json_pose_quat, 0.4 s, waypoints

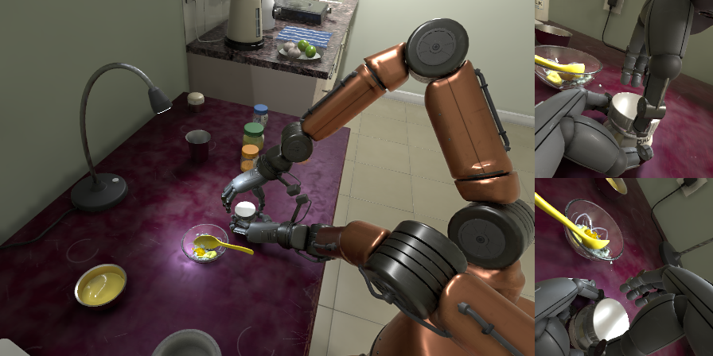R 452 -389 63, 0 -1 -100, 100 5 0, 66, tips 12 0 104, 18 78 105, 4 79 105, -11 79 102. L 442 -399 18, 32 -86 -39, -94 -35 1, 47, tips 17 -18 104, 20 -77 107, 5 -78 105, -9 -36 47. Camera 480 164 634, -10 -76 -65, -99 7 8
{"right": {"position": [0.452, -0.389, 0.063], "rotation": [0.003, 0.690, 0.724, -0.003], "gripper": 0.066, "thumb": [0.012, 0.000, 0.104], "index": [0.018, 0.078, 0.105], "middle": [0.004, 0.079, 0.105], "ring": [-0.011, 0.079, 0.102]}, "left": {"position": [0.442, -0.399, 0.018], "rotation": [0.318, 0.686, -0.472, 0.452], "gripper": 0.047, "thumb": [0.017, -0.018, 0.104], "index": [0.020, -0.077, 0.107], "middle": [0.005, -0.078, 0.105], "ring": [-0.009, -0.036, 0.047]}}

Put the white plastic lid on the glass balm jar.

{"right": {"position": [0.451, -0.388, 0.062], "rotation": [0.003, 0.549, 0.836, -0.005], "thumb": [0.013, 0.000, 0.104], "middle": [0.004, 0.078, 0.105]}, "left": {"rotation": [0.320, 0.686, -0.472, 0.452], "gripper": 0.033, "thumb": [0.019, -0.057, 0.085], "index": [0.018, -0.058, 0.107], "middle": [0.005, -0.049, 0.098]}}
